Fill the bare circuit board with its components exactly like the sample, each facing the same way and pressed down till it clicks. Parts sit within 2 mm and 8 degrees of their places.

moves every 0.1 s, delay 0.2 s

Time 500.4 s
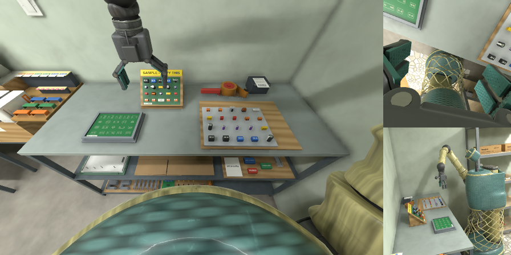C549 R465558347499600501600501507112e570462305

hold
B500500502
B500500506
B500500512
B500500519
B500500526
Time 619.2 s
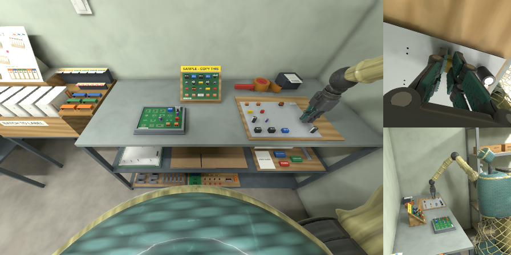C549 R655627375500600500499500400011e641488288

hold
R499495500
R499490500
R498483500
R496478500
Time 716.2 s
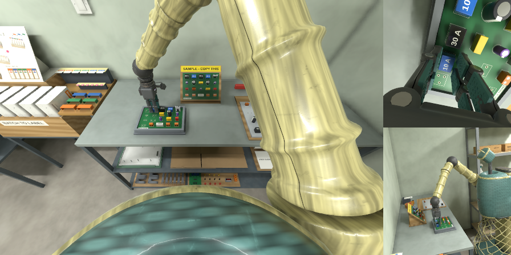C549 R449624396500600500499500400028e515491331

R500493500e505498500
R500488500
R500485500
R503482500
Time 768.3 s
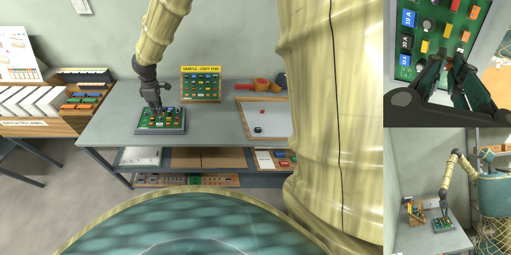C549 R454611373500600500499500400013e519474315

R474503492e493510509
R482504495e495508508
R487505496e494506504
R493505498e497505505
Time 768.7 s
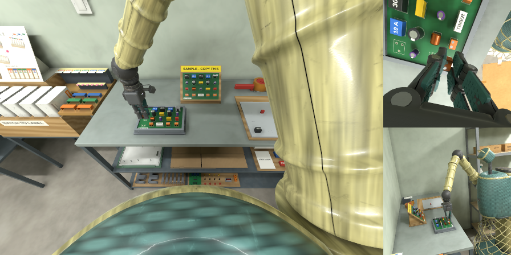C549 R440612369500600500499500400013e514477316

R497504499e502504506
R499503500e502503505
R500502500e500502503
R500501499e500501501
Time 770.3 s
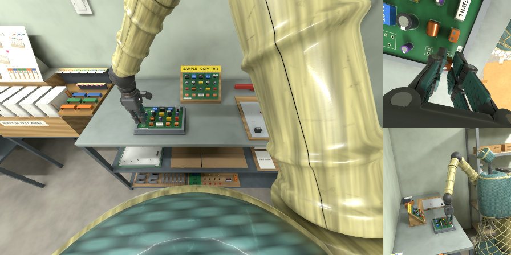C549 R438620368500600500499500400013e512482321

R499506499e497503502
R499504499e497502501
Re498502501
R500501500
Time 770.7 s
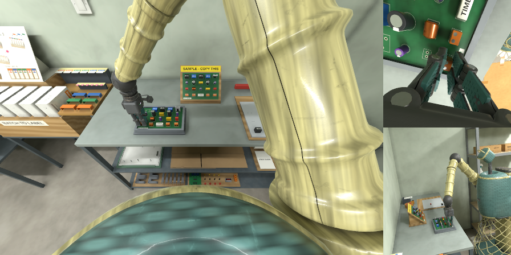C549 R438623368500600500499500400013e511484323

hold
hold
R500503500
R500507500
R500510499
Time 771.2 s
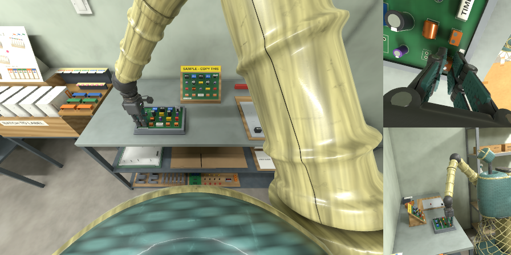C549 R438624368500600500499500400013e511484323

R500513500
hold
R499511499
R499506499
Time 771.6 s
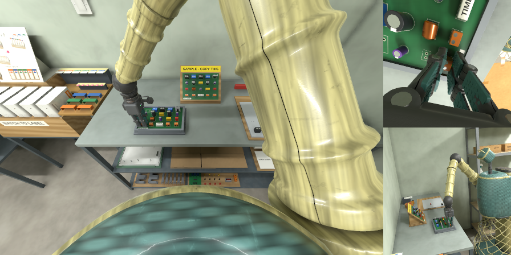C549 R437625369500600500499500400013e510485324

R499502499
R499498500
R499496500
R499495500
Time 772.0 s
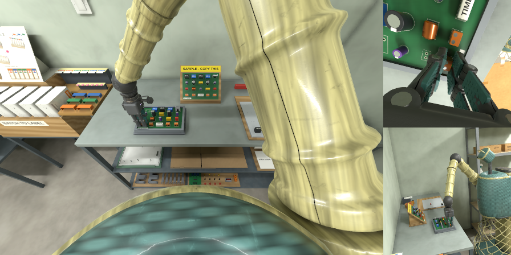C549 R438624368500600500499500400013e510484322

hold
hold
hold
R499500499e501501501
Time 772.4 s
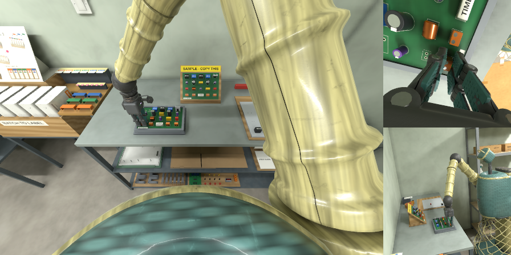C549 R438624368500600500499500400013e511484323

R499502499501500500510e500502502
R499502499500500500506e499501501
hold
R501500500
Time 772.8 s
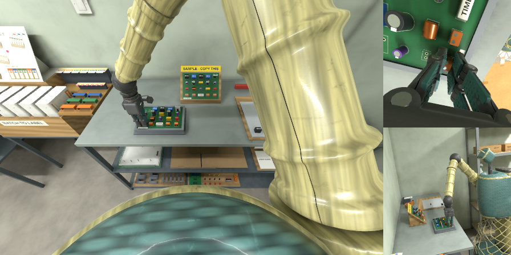C549 R438624368500600500499500400017e511484323

hold
R500497501
R500493500
R500487500
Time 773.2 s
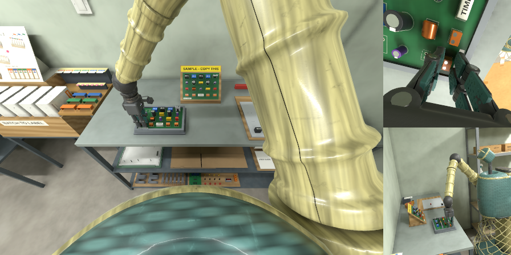C549 R438624368500600500499500400020e511484323

R501483500
R503482501
R508482501500500500509e514491497
R517483503e520490498
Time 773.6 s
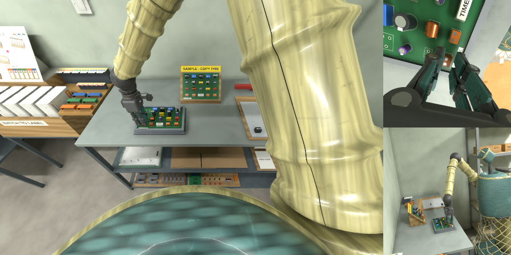C549 R438618368500600500499500400020e514481321

R525486504e522489497
R534491505e526489499
R541495506e531490501
R548498508e535491501
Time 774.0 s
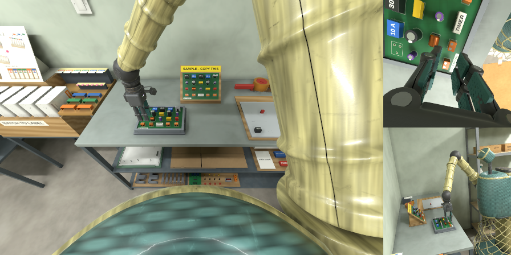C549 R447612369500600500499500400029e524476320

R553499508e537492500
R553499508e537493499
R553499508e537494499
R554499509e538495499
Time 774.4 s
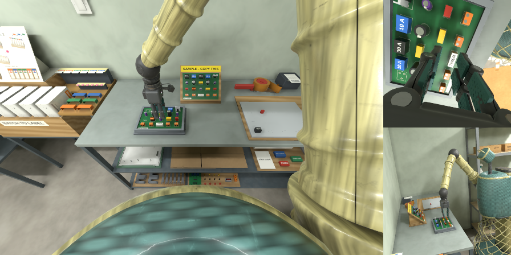C549 R468611372499600500499500400029e540472320

R554499509500501499500e538495498
R554499508e537497497
R553499508e537498495
R553499508e537499495
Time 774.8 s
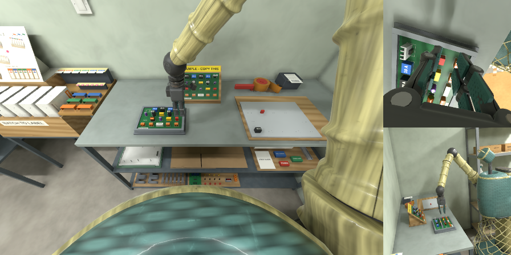C549 R492612376499600500499500400029e558470319

R553499509e537499494
R553499509e537500493
R553499509e537502492
R554499508e536502492
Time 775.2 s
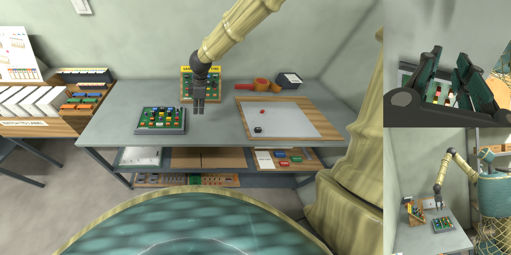C549 R513612379499600500499500400029e571470317

R554499508e536503491
R553498508e535504490
R553498508e535506490
R553499509e534506490
